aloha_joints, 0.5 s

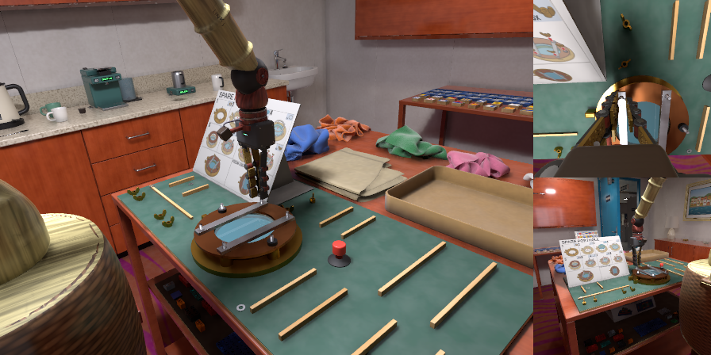R joints -9 14 42 88 0 35 8, 567 87 103, 0 0 -100, 1 -100 0, 14. Torso joints 258. Base. Camera 109 -586 487, 53 75 -40, 79 -61 -8
[-0.158, 0.249, 0.736, 1.537, 0.005, 0.614, 0.146, 0.11, 0.258, 0.000, 0.000, 0.000]

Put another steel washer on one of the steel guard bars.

[-0.162, 0.257, 0.734, 1.531, -0.010, 0.619, 0.162, 0.09, 0.258, 0.000, 0.000, 0.000]
